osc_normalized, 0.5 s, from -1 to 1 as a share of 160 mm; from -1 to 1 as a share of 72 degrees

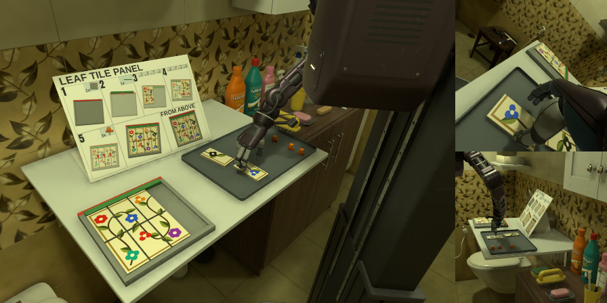R 182 -261 42, 1 0 -100, 66 75 1, 55, tips 13 5 104, 20 73 105, 5 73 105, -8 34 55, -18 33 50. Base. Camera 229 502 577, 3 -83 -55, -100 -7 5

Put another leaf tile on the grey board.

[-0.013, -0.015, -0.043, 0.000, 0.000, 0.000, -0.37, 0.000, 0.000, 0.000, 0.000, 0.000, 0.000, 0.000, 0.000, 0.000, 0.000, 0.000, 0.000, 0.000, 0.000, 0.000, 0.000, 0.000, 0.000]
